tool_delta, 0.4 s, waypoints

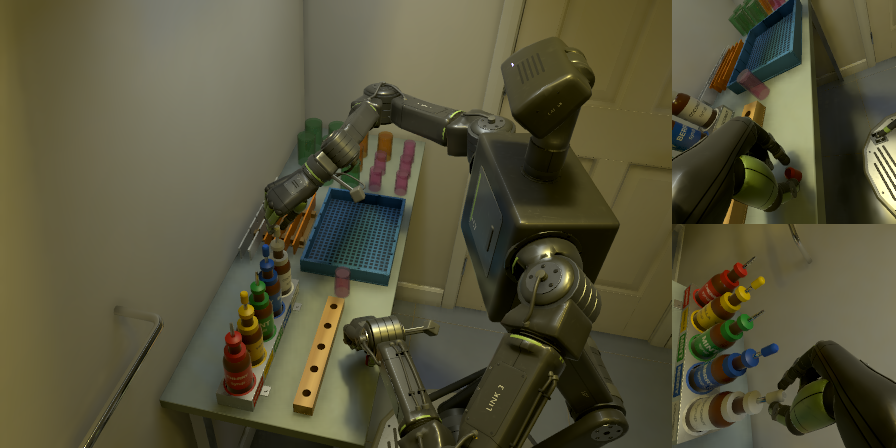R -111 791 935, -33 93 14, -74 -16 -65, 7, tips 15 31 124, 15 62 126, 7 45 64, -10 41 58, -22 41 52. L 92 992 752, 0 100 0, 23 0 -97, 9, tips 15 -30 125, 15 -64 126, 6 -44 74, -10 -40 66, -21 -39 60. Base. Camera 1021, 1 64 77, 100 -2 0

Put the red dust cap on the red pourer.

R499501497500500500505t500496500i499505500m500497507r500499506l501498505 L501500508500500500491t500495500i501508500m500500499r500500500l500500500 B500500500
